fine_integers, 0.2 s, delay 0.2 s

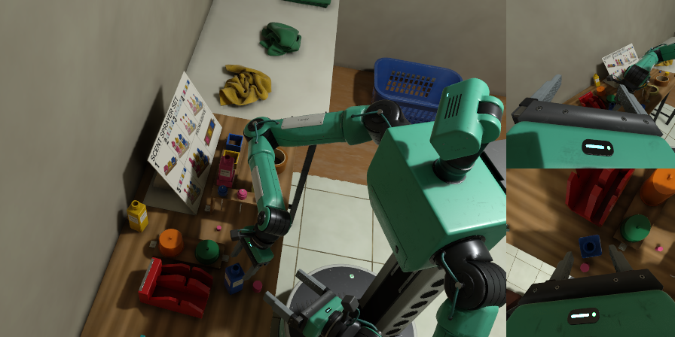R 525 -56 140, 40 9 -91, 21 -98 -1, 70. L 497 154 444, 52 -85 -13, -82 -44 -38, 110. Camera 766 529 1426, -23 -57 -79, -96 25 9
52456,-5575,14011,-30095,-3126,-6427,7004,49662,15367,44409,15959,-13595,17465,11000

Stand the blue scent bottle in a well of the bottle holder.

54582,-4990,9279,-30108,-3213,-6387,7004,49670,15366,44407,15962,-13605,17460,11000
